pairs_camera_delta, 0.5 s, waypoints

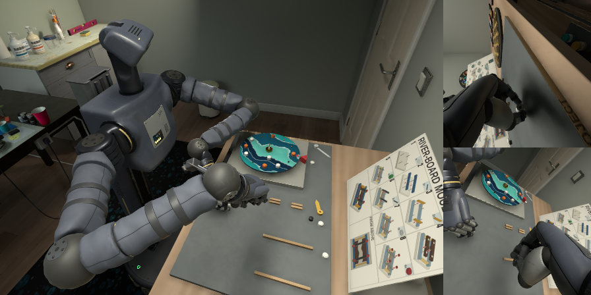R 63 155 679, 5 77 64, 62 -52 58, 0, tips 21 44 80, 17 48 124, 6 44 75, -10 40 66, -23 39 60. L 22 199 876, 72 62 30, 24 -63 74, 4, tips 16 -34 124, 16 -60 125, 7 -44 63, -10 -42 57, -22 -42 52. Base. Camera 742, -5 -77 -64

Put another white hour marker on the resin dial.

R: position x=+0 y=+0 z=+1 thumb thumb_x=+0 thumb_y=+0 thumb_z=+0 index index_x=+0 index_y=+0 index_z=+0 middle middle_x=+0 middle_y=+0 middle_z=+0 ring ring_x=+0 ring_y=+0 ring_z=+0 little little_x=+0 little_y=+0 little_z=+0 | L: position x=+0 y=+1 z=+1 rotation rx=+0.1 ry=+0.0 rz=+0.1 grip=-4 thumb thumb_x=+0 thumb_y=-2 thumb_z=+0 index index_x=+0 index_y=+1 index_z=+0 middle middle_x=+0 middle_y=+0 middle_z=+0 ring ring_x=+0 ring_y=+1 ring_z=+1 little little_x=+0 little_y=+1 little_z=+1 | base forward=+0 left=+0 turn_left=+0.0
